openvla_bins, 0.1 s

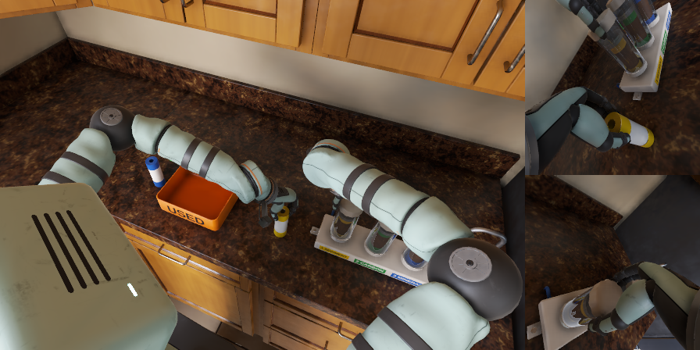R 211 71 730, -2 64 77, 99 -11 11, 64, tips 13 1 104, 18 77 105, 3 77 105. L 55 101 805, -2 65 76, -87 37 -34, 26, tips 13 -17 104, 18 -55 105, 3 -56 105. Base. Camera 777, 1 -64 -77

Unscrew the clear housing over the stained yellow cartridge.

127 128 128 126 152 158 199 128 128 128 128 128 128 128 128 128 128 128 128 128 128 128 36 128 128 128 128 128 128 128 128 128 128 128 128
